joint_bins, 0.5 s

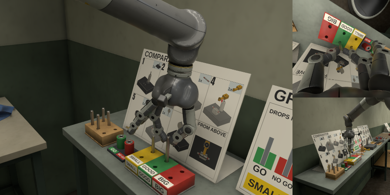R joints 23 37 12 79 -27 82 -161, 654 -146 116, -7 9 -99, -56 82 11, 5, tips 0 -15 176, 30 99 175, 0 13 178, -30 106 172. Torso joints 755. Camera 299 -718 481, 42 84 -36, 90 -44 1

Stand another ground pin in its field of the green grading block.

128 133 128 132 131 117 133 21 128 118 130 128 128 128 128 140 131 128 127 129 128
